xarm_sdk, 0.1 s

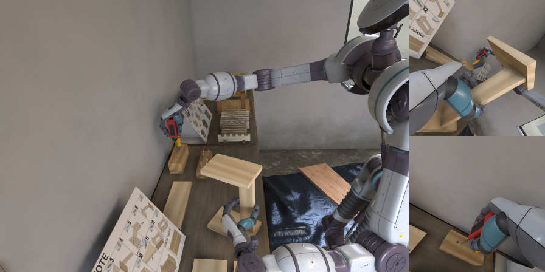R 895 -196 1054, 0 0 -100, 100 -3 0, 35, tips 23 28 153, 29 84 154, 6 85 154. L 526 253 985, -46 -89 -1, -89 46 0, 48, tips 22 -24 153, 30 -93 154, 6 -93 154. Base. Camera 531 980 1704, 15 -86 -49, -99 -12 -9
right.set_servo_cartesian([894.8, -196.4, 1053.5, -179.8, -0.2, 88.4])
right.set_gripper_position(253)
right.move_thumb(22.6, 28.4, 153.1)
right.move_index(29.4, 83.6, 154.4)
right.move_middle(6.1, 85.1, 154.5)
left.set_servo_cartesian([526.2, 252.6, 984.9, -166.9, -89.2, -130.2])
left.set_gripper_position(345)
left.move_thumb(21.8, -24.1, 153.1)
left.move_index(30.3, -92.5, 154.5)
left.move_middle(5.5, -93.0, 154.4)
base.move(0.0, 0.0, 0.0)

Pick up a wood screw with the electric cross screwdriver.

right.set_servo_cartesian([894.5, -196.4, 1054.8, -179.8, -0.2, 88.4])
right.set_gripper_position(150)
right.move_thumb(26.7, 69.4, 138.1)
right.move_index(29.7, 56.7, 145.3)
right.move_middle(6.6, 69.8, 149.2)
left.set_servo_cartesian([525.9, 252.6, 985.1, -165.2, -89.2, -131.9])
left.set_gripper_position(242)
left.move_thumb(25.6, -64.9, 141.0)
left.move_index(29.8, -65.6, 147.6)
left.move_middle(5.9, -77.4, 150.1)
